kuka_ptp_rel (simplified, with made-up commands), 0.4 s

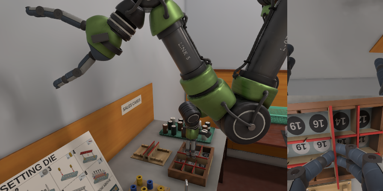R joints -37 -1 81 -26 -101 -53, 369 -46 73, -1 12 -99, 1 99 12, 0, tips 0 -8 144, 12 7 147, -12 7 146. L joints 27 14 137 0 -108 0, 559 469 601, 88 46 -13, -11 -6 -99, 126, tips 0 75 145, 12 -74 147, -12 -74 147. Torso joints 813. Base. Camera 201 748 604, 44 -86 -28, -90 -44 -6

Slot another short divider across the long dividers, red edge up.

R: PTP_REL {A1 0.05, A2 0.33, A3 -1.51, A4 0.07, A5 1.09, A6 0.47}
R: SET_index({index_x 0.0, index_y -1.1, index_z -1.0})
